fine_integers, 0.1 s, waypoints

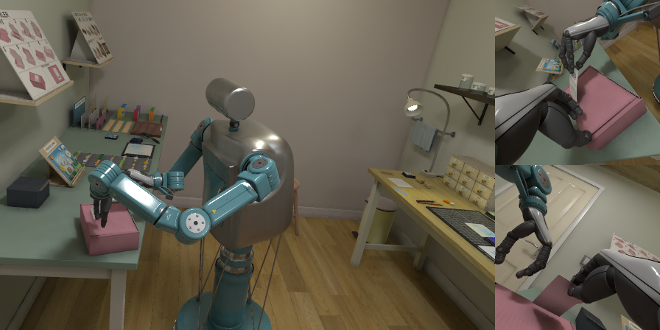R 520 -22 959, 82 3 -57, 57 -13 81, 0, tips 15 40 124, 21 49 125, 4 52 126. L 574 101 925, 0 0 -100, -4 100 0, 34, tips 15 -22 124, 21 -71 125, 5 -71 125. Base. Camera 733 1230 1570, -47 -81 -34, -88 44 16
51963,-2154,95891,17594,15753,9501,0,1505,3975,12433,2143,4892,12522,373,5197,12552,57371,10078,92485,-562,31378,35,3396,1482,-2211,12449,2099,-7096,12528,450,-7119,12514,0,0,0

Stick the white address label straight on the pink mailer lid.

50811,-2426,94051,17482,15949,9428,0,1717,5492,11834,1999,3915,12129,425,4792,12290,57386,10107,92582,-665,31411,86,3435,1505,-2231,12449,2165,-7227,12529,447,-7098,12508,1,29,-3
